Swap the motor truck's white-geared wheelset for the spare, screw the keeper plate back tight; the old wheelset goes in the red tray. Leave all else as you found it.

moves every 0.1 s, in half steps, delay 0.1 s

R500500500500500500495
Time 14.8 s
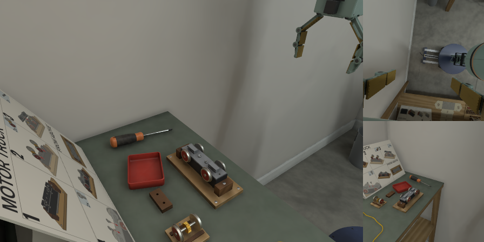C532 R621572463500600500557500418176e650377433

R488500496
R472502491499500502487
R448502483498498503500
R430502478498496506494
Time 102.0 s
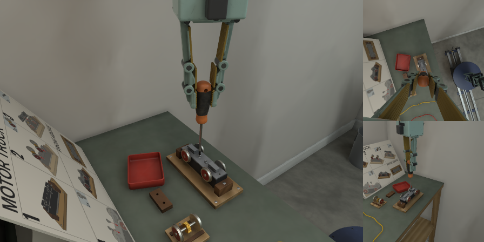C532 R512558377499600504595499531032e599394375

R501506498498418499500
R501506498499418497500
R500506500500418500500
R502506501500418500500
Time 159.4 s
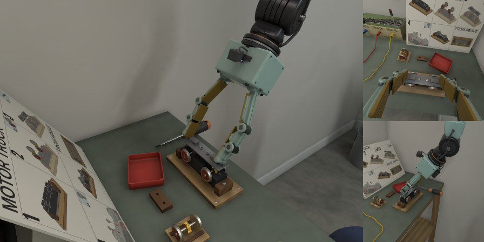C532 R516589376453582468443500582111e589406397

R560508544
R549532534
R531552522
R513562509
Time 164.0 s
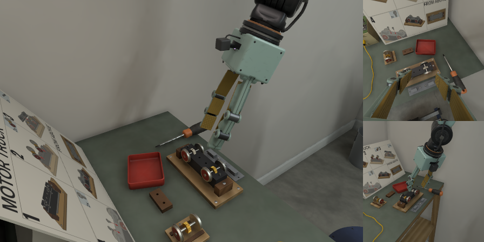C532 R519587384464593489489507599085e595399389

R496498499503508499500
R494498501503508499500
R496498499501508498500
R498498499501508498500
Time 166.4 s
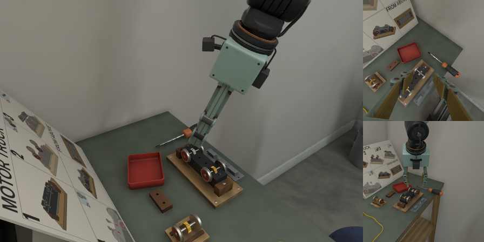C532 R514585384468593516540498592073e593400372

R487496498509532508500
R484494499512538511500
R484494499512542514500
R482494497515544517500
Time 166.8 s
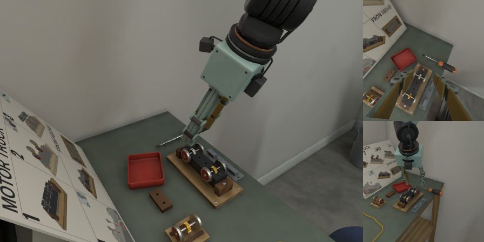C532 R511584384469590529561496579073e591402366

R481494496516546523500
R484506499514536519500
R490520500509520511500
R497522501504506505500
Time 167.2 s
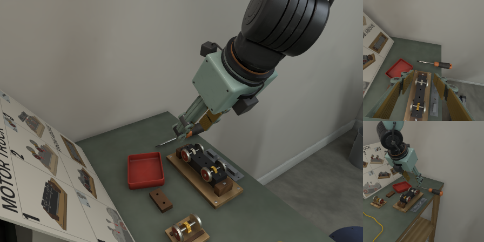C532 R508585383468583545582499558073e587408355

R500512500
hold
hold
hold
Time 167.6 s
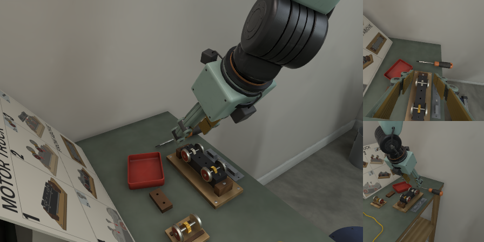C532 R507587384468582547582500557073e584411353

hold
hold
R501512498500500500497
R502524497
R499532497
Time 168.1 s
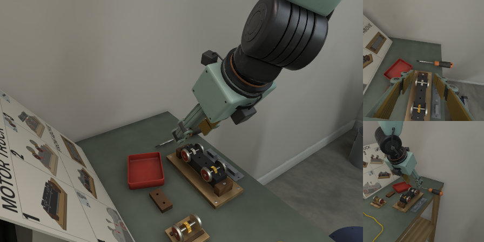C532 R508589383468582547582500557073e584411353

R501530498
R500526500
R500522500
R500512500
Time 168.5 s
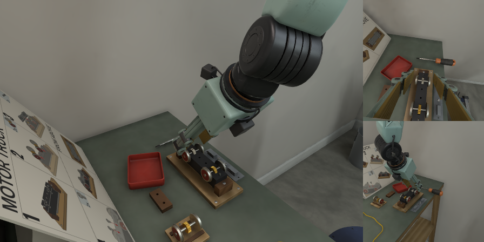C532 R508595383468582547582500557070e580416352

hold
hold
R500500500500500500460
R500500500500500500460
R500500500500500500460
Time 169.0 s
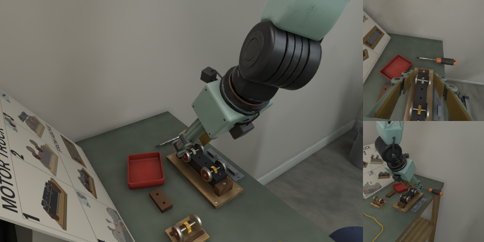C532 R508596383468582547582500557070e579417352

R500500500500500500460
R500500500500500500460
R500500500500500500490
R500500500500500500490
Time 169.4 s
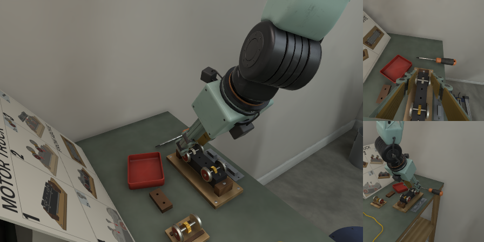C532 R508596383468582547582500557052e579417352

R500500500500500500490
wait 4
R500488500
R500476500
R500464500
R496458499
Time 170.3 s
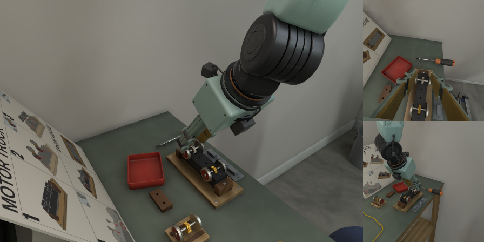C532 R508592383467582547582500557052e581415352

R479456495502500501500
R456460489
R427478483504500501500
R404496480
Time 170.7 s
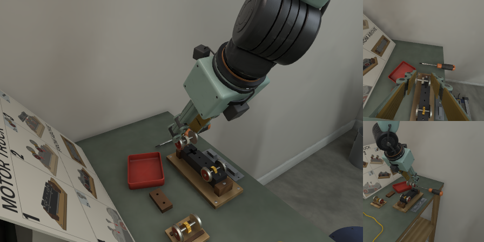C532 R501584382467582547582500557052e585411353

R398508478504500505500
R406510481504498508500
R425522485
R451540490
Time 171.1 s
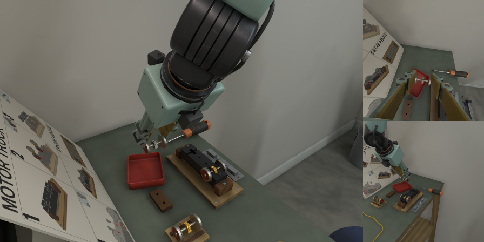C532 R480586377468581550583498556052e575423349

R475542495
R491532499
R500518500
hold
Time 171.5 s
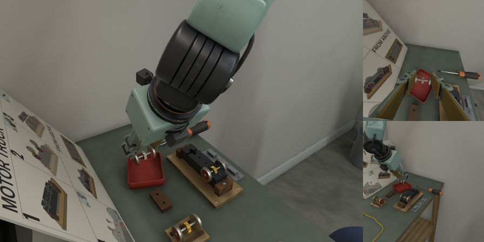C532 R476593376466580550582500557052e571429348

hold
hold
hold
hold
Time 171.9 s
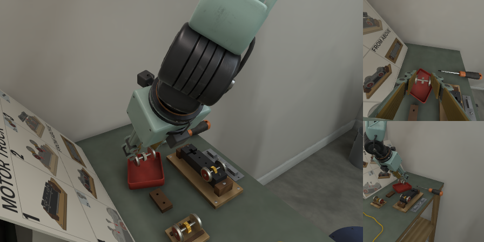C532 R476594376466580549582500557052e571429348

hold
R500514500502500501500
R501528498
R500534500
R500526500
R500518500
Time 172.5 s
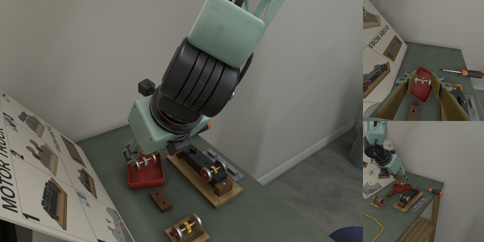C532 R476598376465579550582500557052e569432347

R500514500
hold
hold
hold
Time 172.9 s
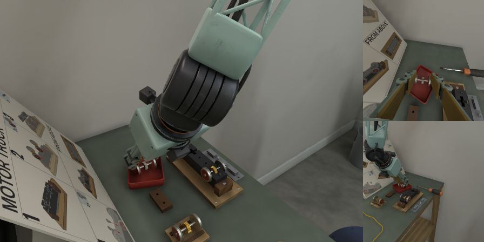C532 R476602376465579550582500557052e567435347

R501500498500500500517
hold
R500500500
hold
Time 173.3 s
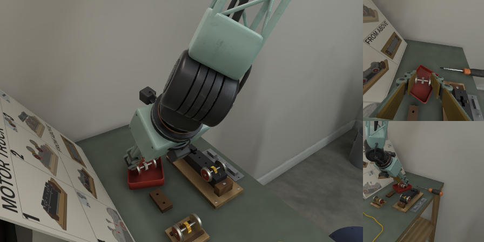C532 R477602376465579550582500557056e567435347

hold
hold
R500498500
R500482500
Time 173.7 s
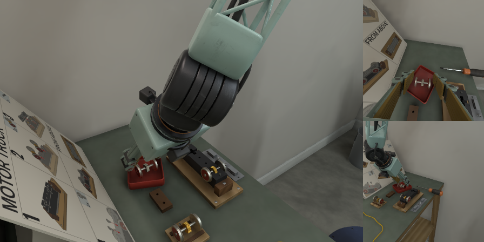C532 R476602376465579550582500557069e567435347

R501462498
R505442493
R507436486
R518456471
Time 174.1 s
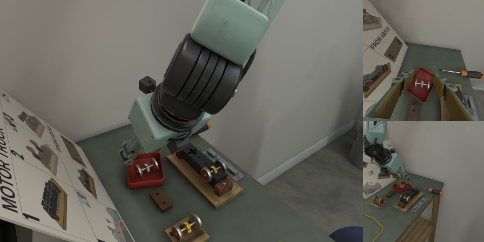C532 R477594376465579550582500558069e571429347

R525482457498502499500
R529500447
R529502447499500497500
R531502448
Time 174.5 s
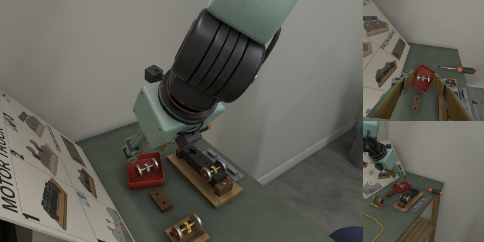C532 R482589367465580549582501557069e576424343

R528502449499502497503
R529500447
R530500446
R532502447497500498500
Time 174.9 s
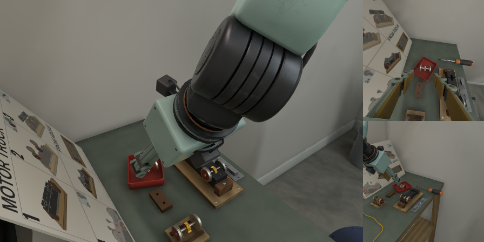C532 R488589356466580549582500557072e579423335

R532502447
R531502448
R530500446
R529500447
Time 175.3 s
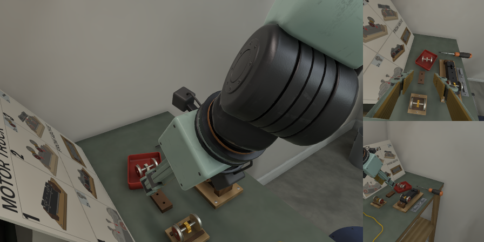C532 R495589345466581548582500557072e583421328

R529500447
R530506450
R526512455
R518522471
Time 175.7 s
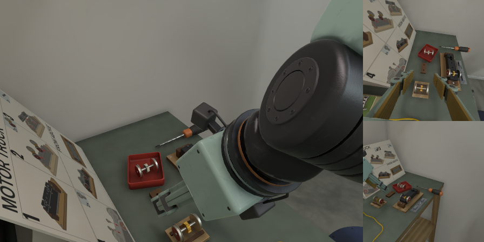C532 R501589334466581548582500557072e586421320

R506528487
R501522498
hold
hold
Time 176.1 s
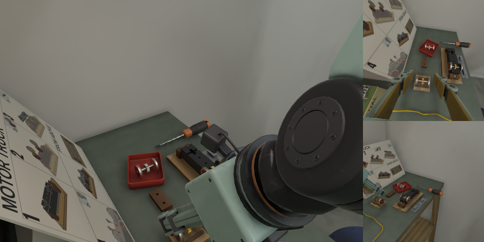C532 R503594330467581549582500557072e586424316

hold
R500500500498500499500
R500500500
hold
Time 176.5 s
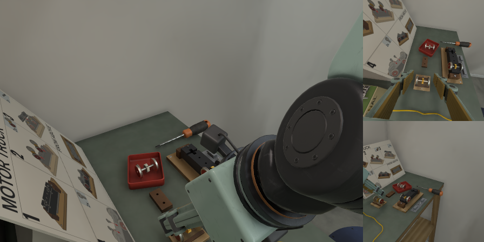C532 R503594329467581548582500557072e586424316

hold
R502516501
R503532499500500500497
R501542498
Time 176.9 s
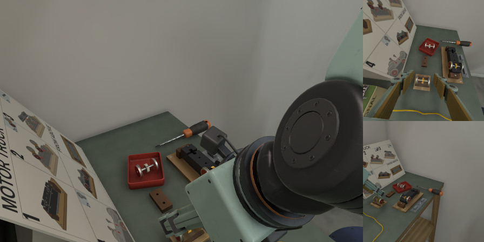C532 R504597329467582548582500557072e584426316

R501538498
R502534501
R500528500
R500516500
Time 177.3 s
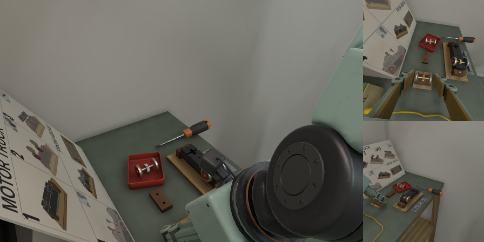C532 R504604329467581548582500557069e582431314

hold
hold
R500498500498498499460
R500500500498498499460
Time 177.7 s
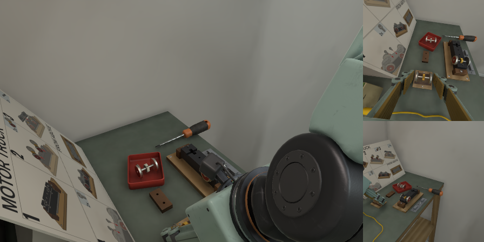C532 R504605329467582548582500557069e581432314

R502500501500500500460
hold
R500500500500500500460
R500500500500500500490
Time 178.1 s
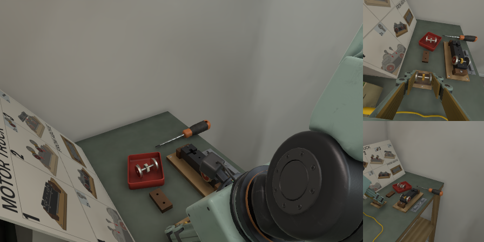C532 R504605329467582547582500557052e581432314

R500500500500500500490
R500500500500500500490
R500500500
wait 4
R500484500
R500466500
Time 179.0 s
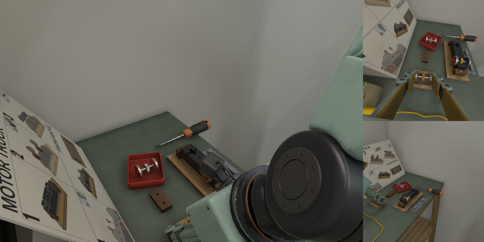C532 R504605329467582547582500557051e581432314

R500442500
R501428503
R503430514
R502444528
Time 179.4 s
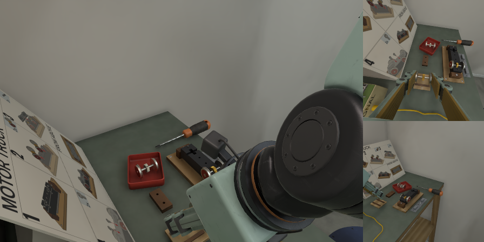C532 R504592330466582547582500558051e587421318

R502472546503500499500
R504490557
R504500561
R504500561503500499500
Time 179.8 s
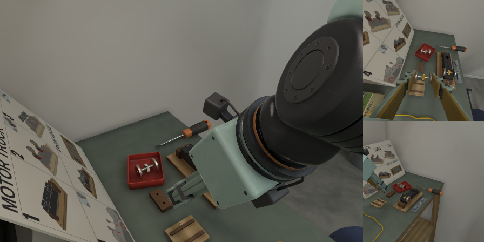C532 R505587338467582547582500558051e588417324

R506498558
R506500558
R506500558
R506500558
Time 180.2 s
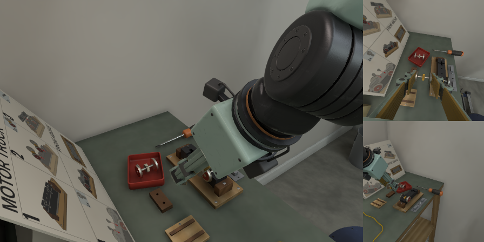C532 R506587351467581548581499558051e587415331

R506500558
R505498559
R503498558498500499500
R507498561
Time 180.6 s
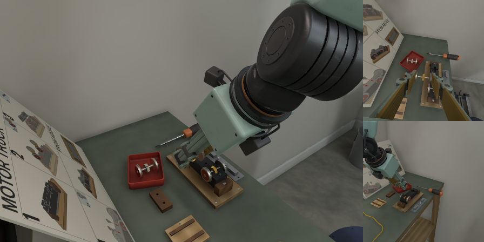C532 R507587364467581548581499558051e586413339

R507498561
R505502559500502500500
R505514549
R504526539
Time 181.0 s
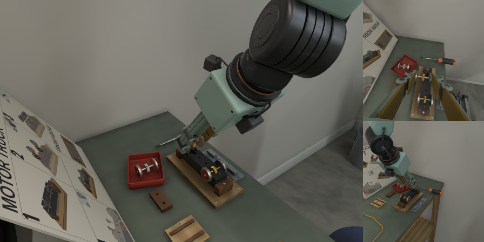C532 R508587376467582546581500558051e585411349

R502532521
R501530506
R501518498
hold
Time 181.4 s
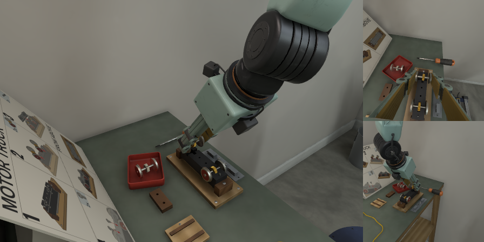C532 R509593382468582547582500558051e581415351

hold
hold
hold
hold
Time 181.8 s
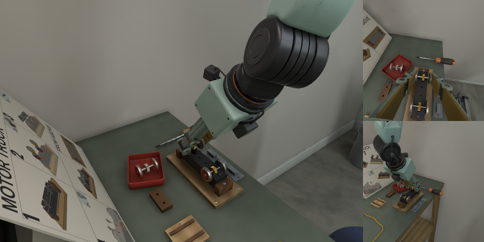C532 R509594382467582547582499558051e581416351

hold
R498502499499500502500
R498504499
R500506500
R500508500
